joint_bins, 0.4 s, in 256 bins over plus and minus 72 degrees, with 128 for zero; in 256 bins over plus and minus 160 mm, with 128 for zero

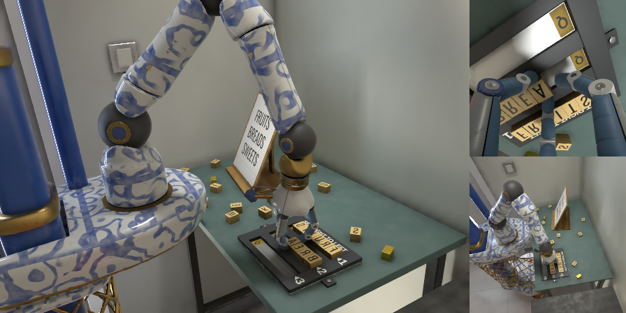R joints 25 35 -18 125 35 32 -102, 340 -203 33, 1 16 -99, 87 48 8, 29, tips 0 -23 147, 16 9 144, -22 13 147. Torso joints 530. Base. Camera -68 -804 523, 40 84 -36, 89 -46 -8

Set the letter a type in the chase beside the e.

128 128 128 128 128 128 128 49 128 123 129 128 128 128 125 133 130 128 128 128 128
